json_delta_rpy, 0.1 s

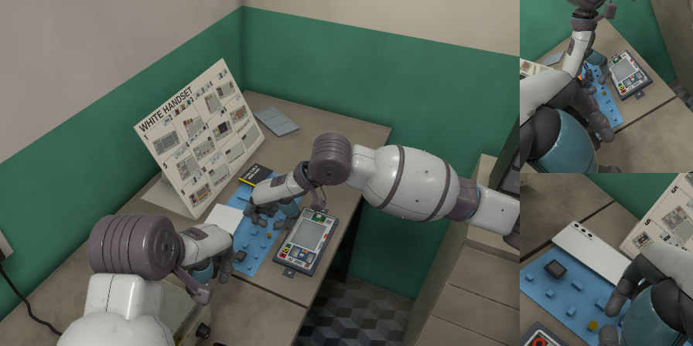R 659 -458 31, 0 0 -100, 98 18 0, 3, tips 24 41 133, 26 75 136, 9 54 93. L 641 -190 154, 0 0 -100, -2 100 0, 30, tips 21 -33 153, 30 -83 155, 6 -83 154. Base. Camera 368 145 786, 35 -66 -66, -88 -47 0

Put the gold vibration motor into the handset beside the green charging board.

{"right": {"position": {"x": -0.8, "y": 1.8, "z": -2.8}, "grip": 0.03}}
